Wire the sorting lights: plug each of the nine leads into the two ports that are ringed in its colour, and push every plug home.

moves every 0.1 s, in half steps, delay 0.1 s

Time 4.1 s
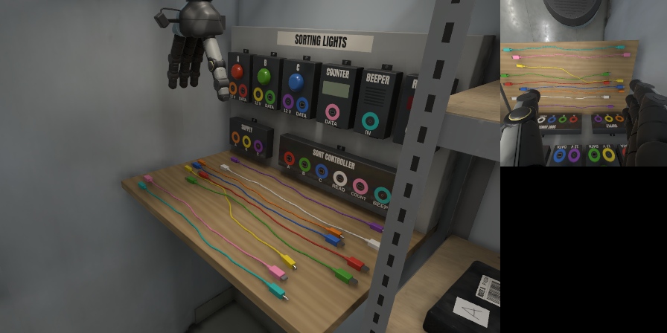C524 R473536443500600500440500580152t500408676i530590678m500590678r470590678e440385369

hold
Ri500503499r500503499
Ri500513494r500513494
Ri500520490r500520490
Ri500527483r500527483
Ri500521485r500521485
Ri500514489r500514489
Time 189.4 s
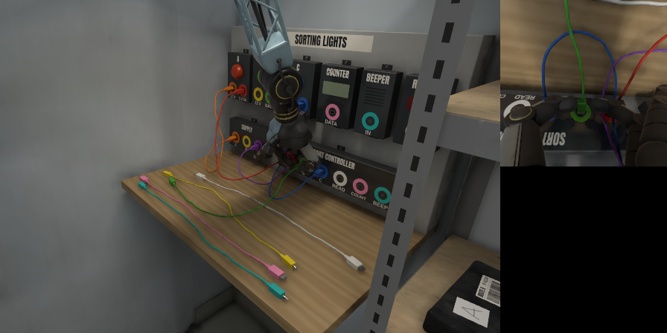C524 R536595458525592530429496571021t500477657i530623659m500522660r470623658e470436395

R485498485t500501501
R489498491t500503500
R496498496t500503499
Rt500502499
hold
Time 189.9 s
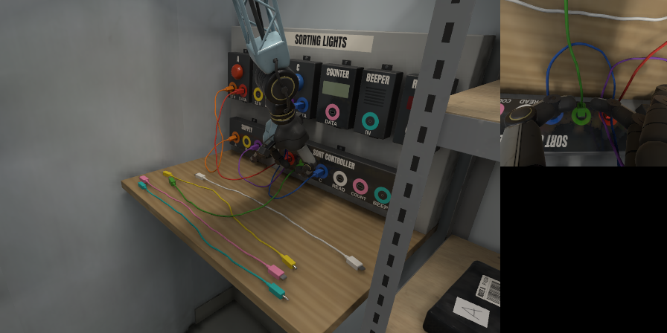C524 R534595455525592530429496571021t500476658i530623659m500521660r470623658e471434393

hold
Rt500503500i500502498m500496500r500501499
Rt500504500m500495500
Rt500504500m500495500r500502498
Rt500504500m500495500
Rt500504500m500495500
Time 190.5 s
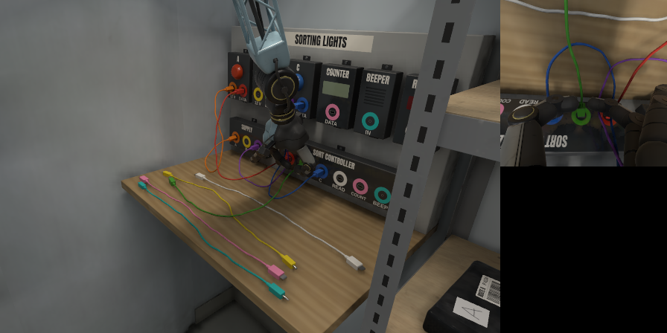C524 R534595455525592530429496571013t500480658i530622659m500516660r470622659e471434393

Rt500504500
R504500504t500504500m500498500
R507500509t500503498i500501499m500494497r500501499
R511500511t500500499i500503497m500500499r500503497
R511500509t500501500m500501500r500504496
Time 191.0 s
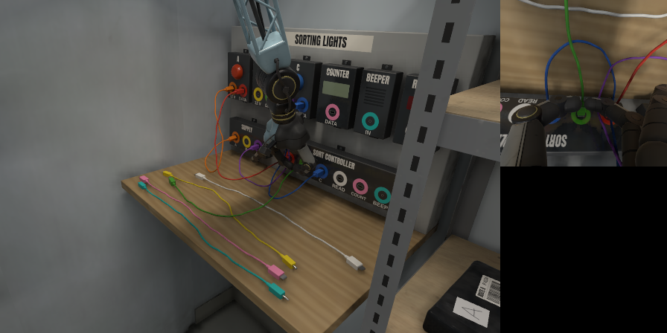C524 R535595457525592530429496571001t500485658i530621660m500510659r470621660e471434393

R511500507i500504496
R513500511i500504496
R515500515r500503497
R516500518i500505496
Rt500500502
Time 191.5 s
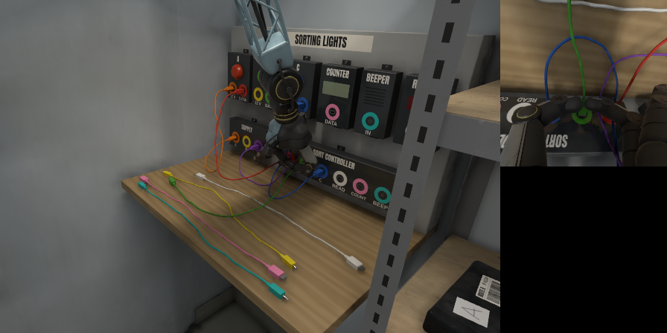C524 R536595457525592530430496571002t500486656i530622660m500512660r470621660e471436394

Ri500503497
R512498517t500499501i500499500m500498499
Rt500498502i500499500m500500501r500505496
R509500511500498500500t500498503
Rm500501501
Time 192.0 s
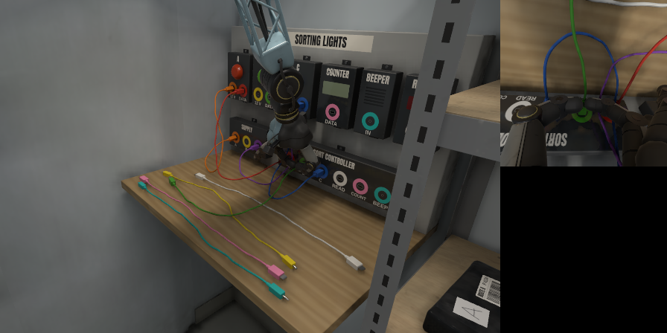C524 R537595458525592530430496571002t500487656i530624657m500512660r470623659e470436395

Rt500498504i500501500r500501499
Rt500495504i500500501m500503500
R503500506t500490504i500500501m500508500
R500500502500500500500t500486505m500508500
Rt500486504m500505500
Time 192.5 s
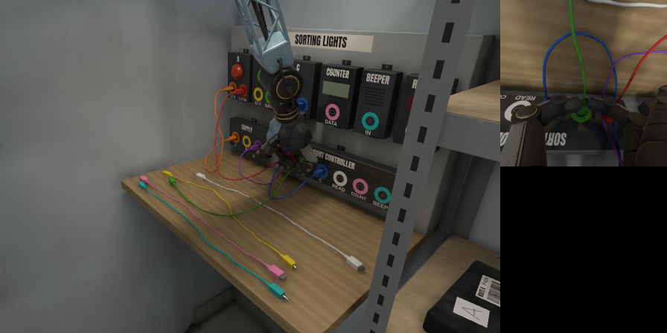C524 R536595458525592530429496571009t500484657i530625657m500517660r470625657e471436395

R503498494t500488503
R494492477t500497500i500501499
R484484454
R469474429t500503499
R456466415t500504499i500502498
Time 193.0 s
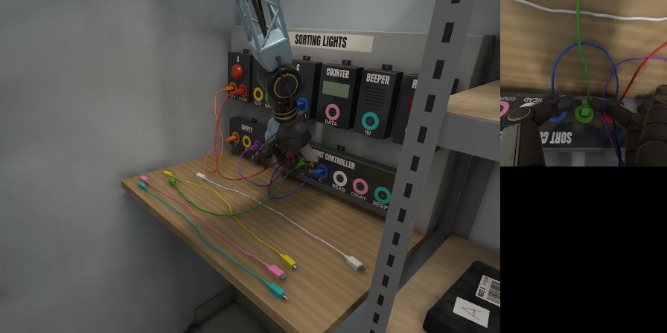C524 R534593452525592530429496571023t500474659i530623658m500520660r470625657e471433391

R442464410
R434466415t500502499
R423468426500498500500
R414472435498494500500
R402478450498486502500e493456449
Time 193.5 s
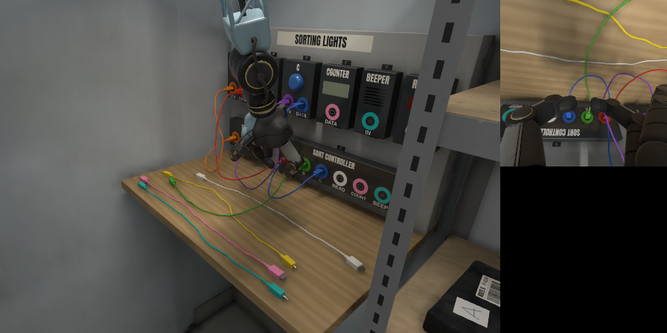C524 R518584432526592531429496570019t500477658i530623659m500520660r470625657e472417374

R397484466498478502500
R393492482500470502500
R392500497500466502500
R392508516500464502500
R393514530500462502500
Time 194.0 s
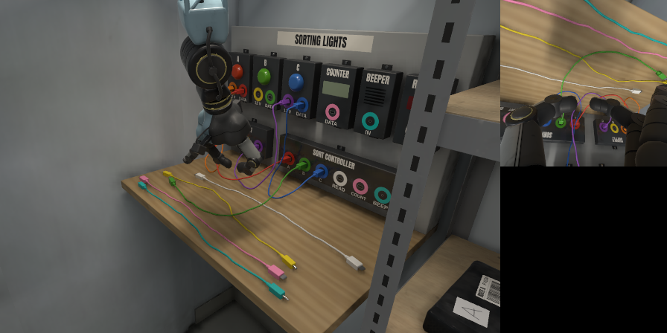C524 R491582426518592535415497552019t500478658i530623659m500520660r470625657e471409364

R400518538500462502500
R405520545500462502500
R413520552498460502500
R420520557498460502500
R430516561500460502500
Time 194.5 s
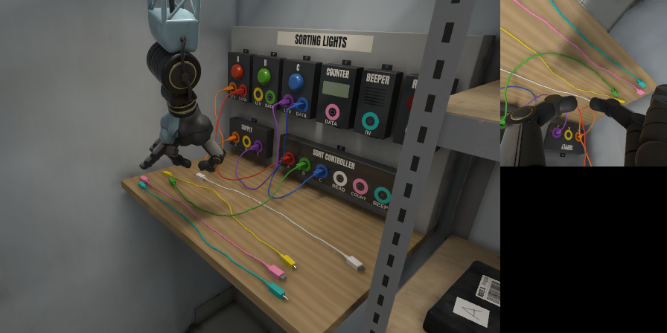C524 R467587438505593537402497521019t500478658i530623659m500520660r470625657e469413373

R436514562500462502500
R445510565500462502500
R451510566500460502500
R460516564500460502500
R468530559502462502500
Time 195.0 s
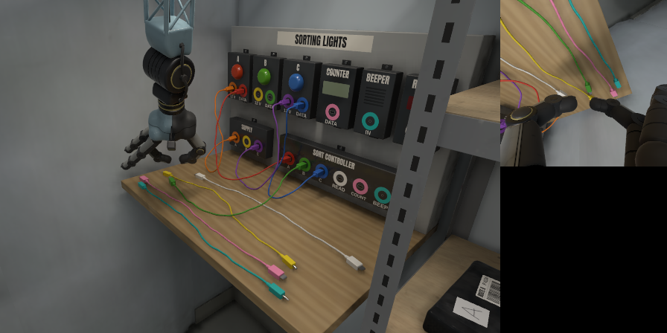C524 R452590454490593536401495486019t500478658i530623659m500520660r470625657e466418385

R477556550502464500500
R486578539500470500500
R494572522500480500500
R497552508
R500524500
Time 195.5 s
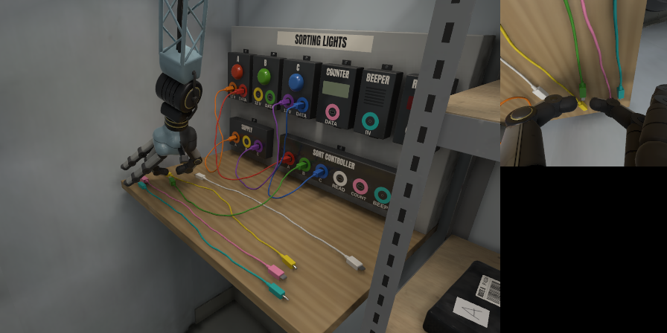C524 R447605464481593532408494461019t500478658i530623659m500520660r470625657e471435394

hold
hold
hold
R502504496507498507500t500499500m500502500
R503508494515494512500
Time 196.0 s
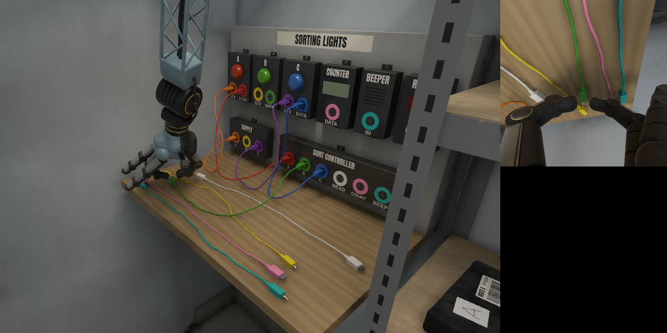C524 R447607464481593533408495461019t500478658i530623659m500520660r470625657e472438394

R509512491521492516500
R507510495523492514500t500499500
R504512498517494510500
R500514500
R500516502
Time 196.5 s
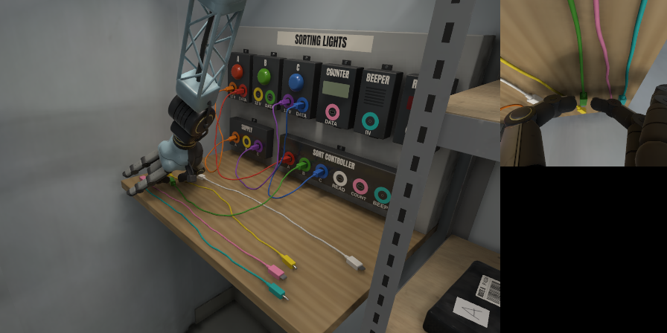C524 R448610463470585544411492455022t500476658i530623659m500522660r470625657e490454374

R500518500
hold
hold
R500500500
hold
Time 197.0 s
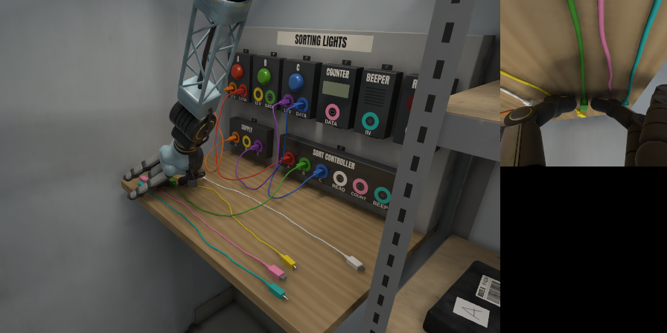C524 R448613463470584544411492455022t500476658i530623659m500522660r470625657e491458372

hold
R500496500
R500492500
R496492504
R493498505500502500500
R493506505
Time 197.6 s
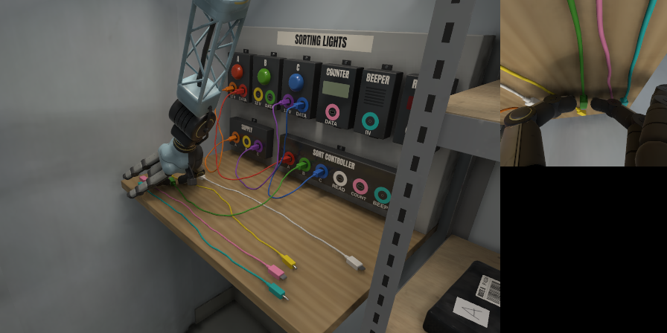C524 R447611464470584544411492455022t500476658i530623659m500522660r470625657e491457373

R498510502
R500508500
hold
hold
Rt500503501i500502498m500496500
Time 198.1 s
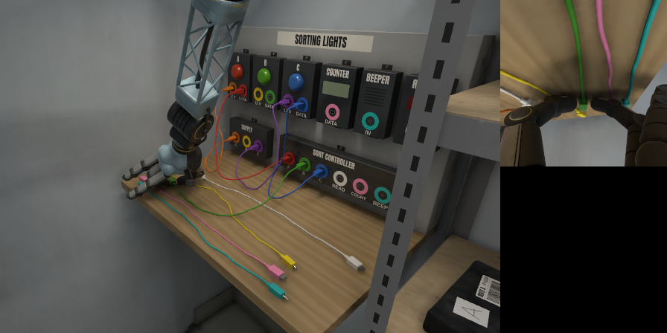C524 R447613464470584545411492456022t500477657i530623659m500522660r470625657e491458374

R500504500t500504501m500495500
Rt500504501m500495500
Rt500504500m500494499
Rm500495499
Rt500500501m500499500
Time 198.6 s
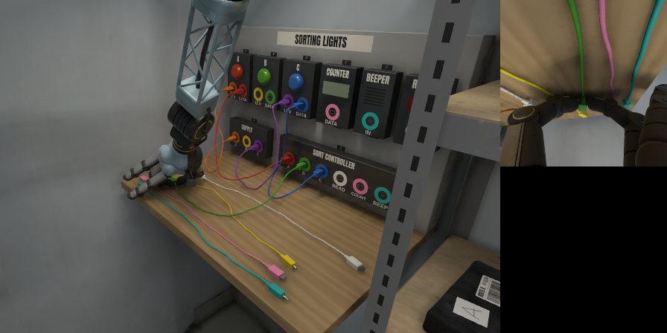C524 R447613464471584545411492456012t500480658i530622660m500516660r470625657e490458374

Rt500506497i500501499m500488494r500497502
Rt500514492i500498502m500477485r500494505
Rt500520488i500494505m500469477r500493506
R498502498500500502500i500492506m500470478r500492506
Ri500492506r500492506
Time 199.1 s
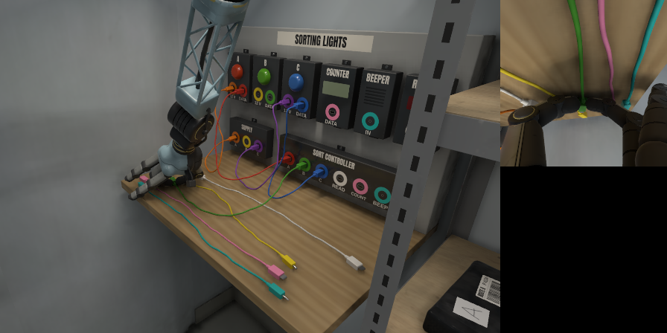C524 R447613464470584545411492456007t500482656i530617663m500513659r470619662e491458374

R498502500i500494504r500492506
Rt500519489m500469478r500492505
Ri500496503r500492505
Rr500492505
Ri500505496r500508494
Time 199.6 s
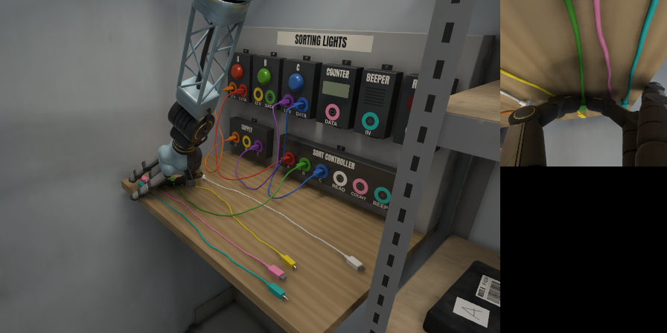C524 R447613464469584544411491455007t500483656i530612668m500513660r470606671e491459374

Ri500512490r500518487
Ri500514488r500518487
Ri500513488r500513490
R500502500i500505496
Ri500499500r500503497
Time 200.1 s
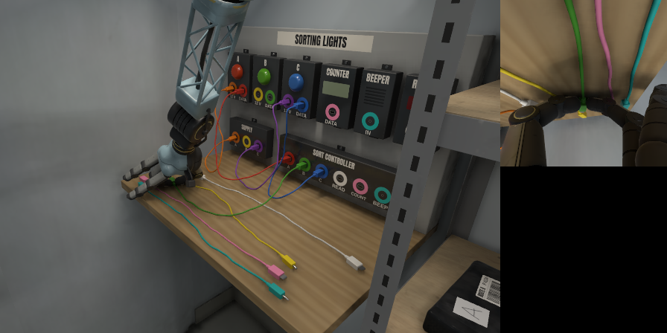C524 R447613464470584545411492456007t500483656i530622659m500514660r470625657e491458374

Ri500499501
hold
hold
hold
hold
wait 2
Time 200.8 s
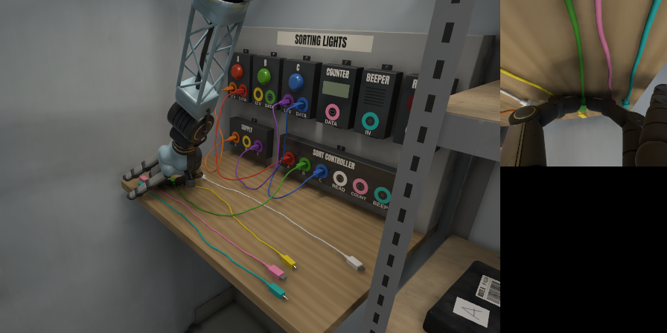C524 R447613464470584545411492456007t500483656i530621660m500514660r470623658e491458374

hold
Re505510494
hold
hold
Re507510489
hold
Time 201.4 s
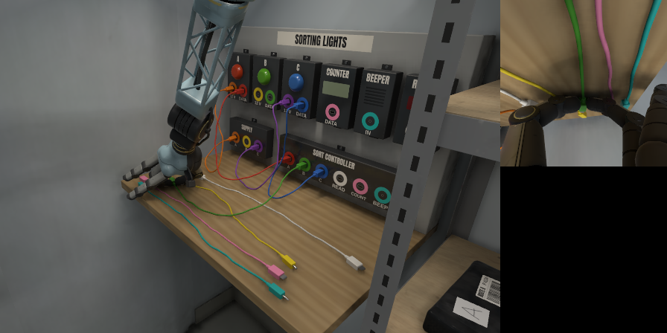C524 R447613464470584545411492456007t500483656i530621660m500514660r470623658e491459373

hold
Re507512489
hold
Re510516485
Re512518481
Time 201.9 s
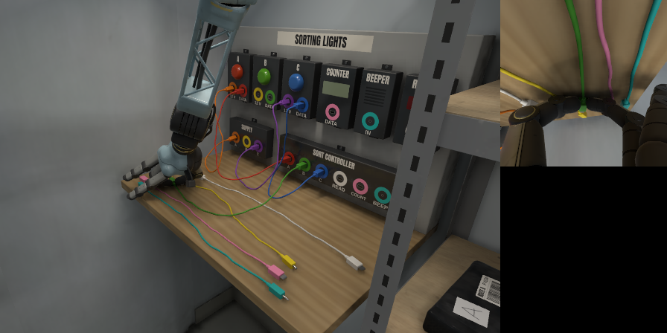C524 R447613464470584545411492456007t500483656i530621660m500514660r470623658e492460372

Re514522475
Re515522473
R496490498500504504500
R492476495497508508500
R479460488501516514500
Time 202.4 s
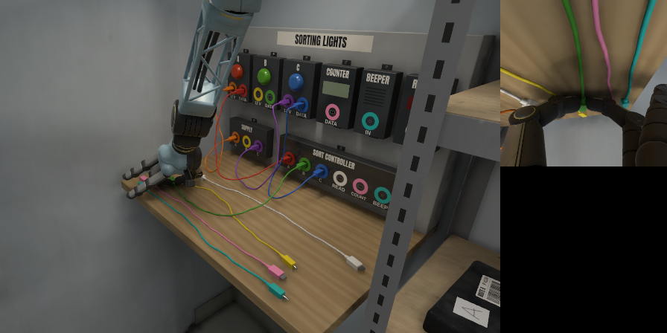C524 R446612464469584545410490457007t500483656i530621660m500514660r470623658e494463367

R464454480504524518500
R454454477506528521500
R456456482508530519500
R466458481510530517500
R476456480508530517500
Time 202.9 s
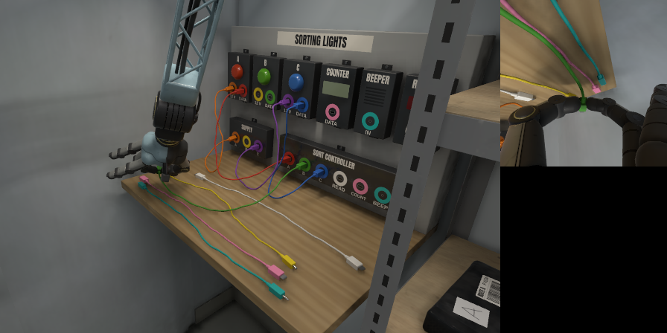C524 R438601460469577556405478477007t500483656i530621660m500514660r470623658e487446375

R483454484506528521500
R495454489504526524500
R509452493503526526500
R516450498503526528500
R526450501503524528500
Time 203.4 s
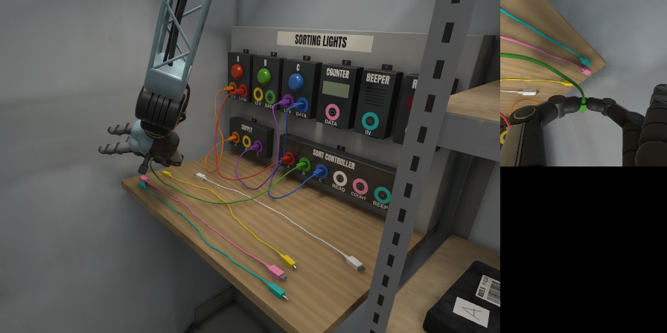C524 R436589457470568567408460500007t500483656i530621660m500514660r470623658e487440368

R536450503503524528500
R544450506505524529500e547552368
R547450509507524531500e546570360
R553450509509524531500e540578359
R557450510509522529500e529584368
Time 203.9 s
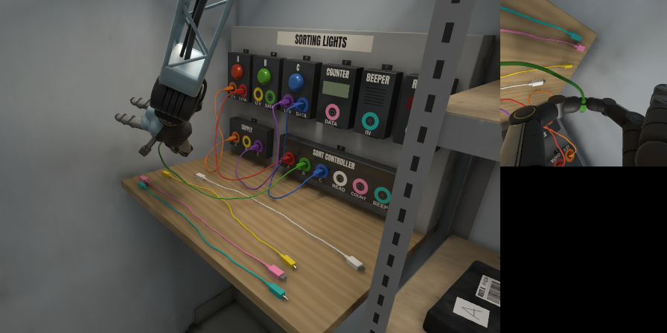C524 R446576459470558575424438517007t500483656i530621660m500514660r470623658e497448339

R551458511510518525500e521590384
R541470508508514521500e513588407
R533478507506512517500e507584424
R529480507507510515500e503578432
R535478507507512515500e500538458
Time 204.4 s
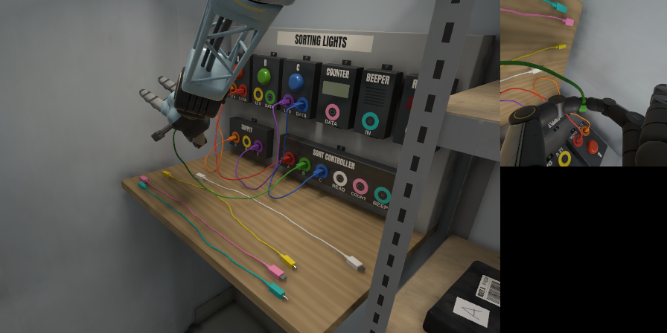C524 R457567461471548583440424523007t500483656i530621660m500514660r470623658e502467313

R543476508508514519500e498482496
R547474511510514521500e496460516
R553472515514514525500e498466518
R561470516515514528500e499484512
R567470517517512530500e501498512
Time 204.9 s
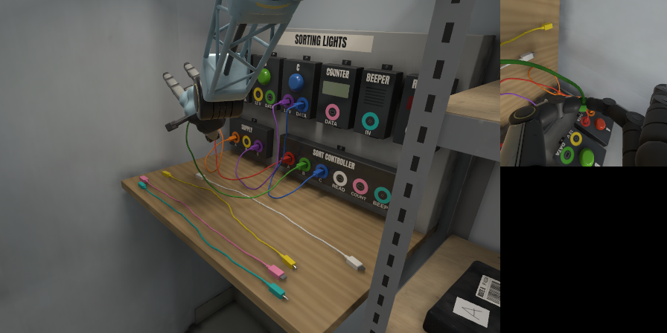C524 R469560464474535590458412522007t500483656i530621660m500514660r470623658e502466311

R567476519519512532500
R568480523521512532500
R570484527523510530500
R575488535523510528500e507564513
R582490544524512526500
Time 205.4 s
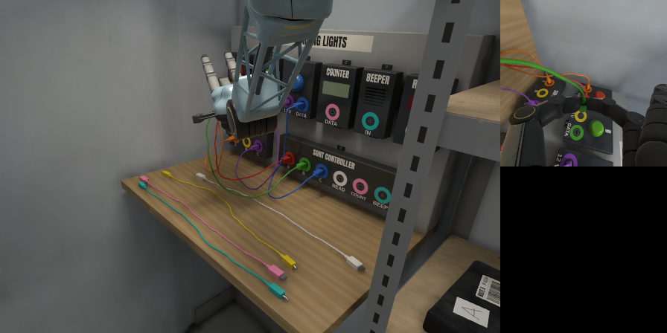C524 R487553470476512596484402508007t500483656i530621660m500514660r470623658e502470314

R587494551522514520500
R589496559519514516500e506566541
R571504555511510509500
R550504541
R528504523
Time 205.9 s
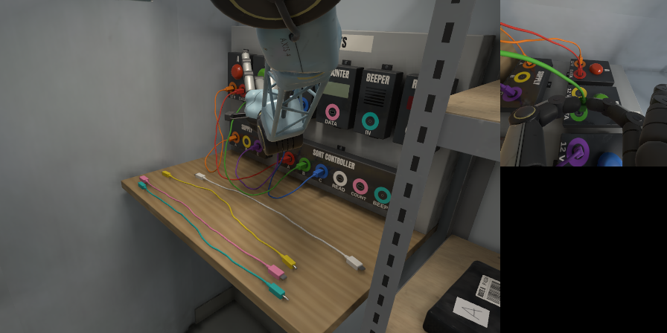C524 R507552483483494598499400494007t500483656i530621660m500514660r470624658e504485324

hold
hold
hold
hold
hold
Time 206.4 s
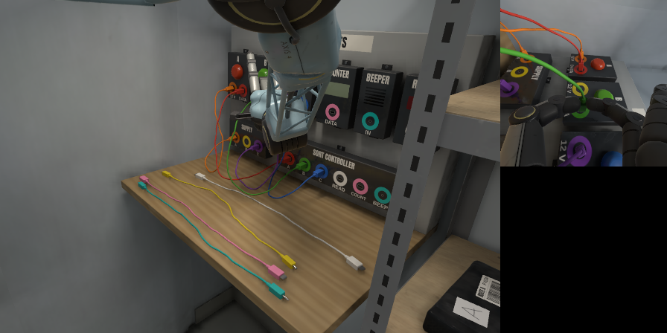C524 R509553485484494599499400494007t500483656i530621660m500514660r470624658e504486327

R500500504
R499502508e500508504
R499504512e499512506
R501506510500498500500
R503502508
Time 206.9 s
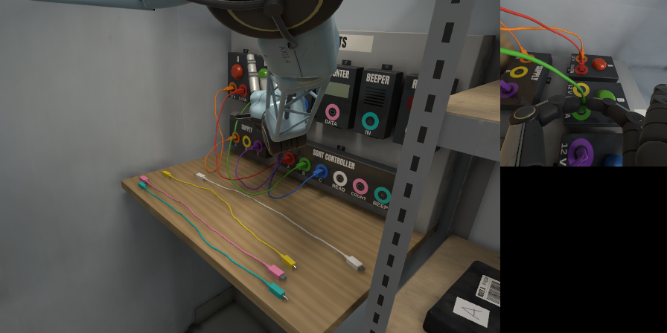C524 R509553486484494599499400494007t500483656i530621660m500514660r470624658e504487327

R505500509
R507498509
R509500509
R509500509500500498500
R509500507502500496500
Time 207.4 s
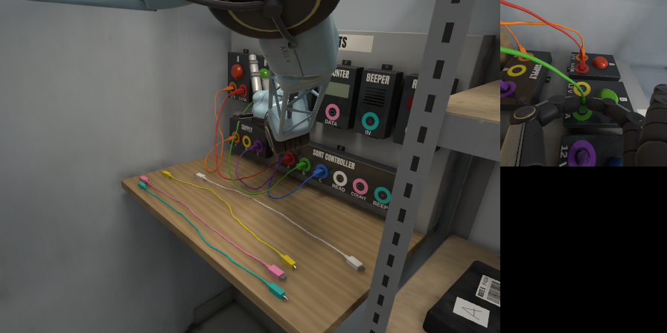C524 R511554488484494598499400494007t500483656i530621660m500514660r470624658e503487330

R511500509503500494500
R513500511503500494500
R515500512503500494500
R500500500500500500500
R500498500
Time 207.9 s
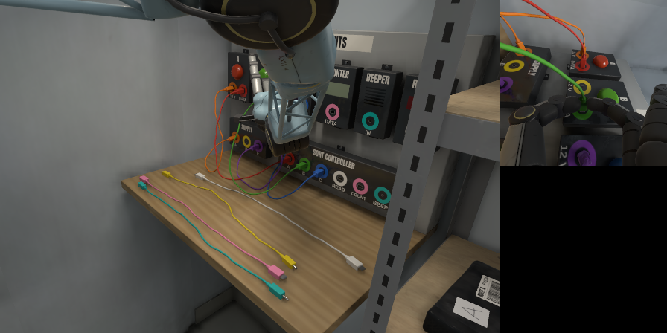C524 R512554489485492599495401491007t500483656i530621660m500514660r470624658e503490331

R500498500498496500500
hold
hold
hold
hold
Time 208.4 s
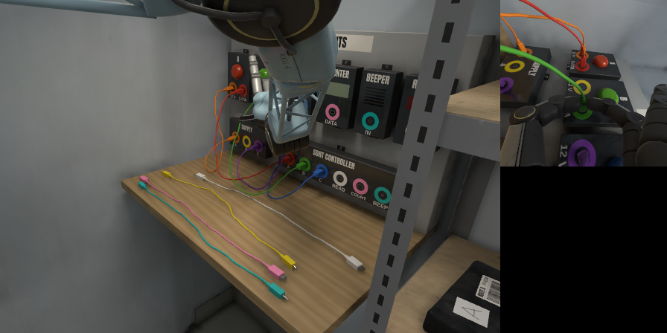C524 R512554489485493599496400492007t500483656i530621660m500514660r470624658e503489331

R495498493496500504500
R487498487493500509500
R487498487493500509500
hold
R498500502
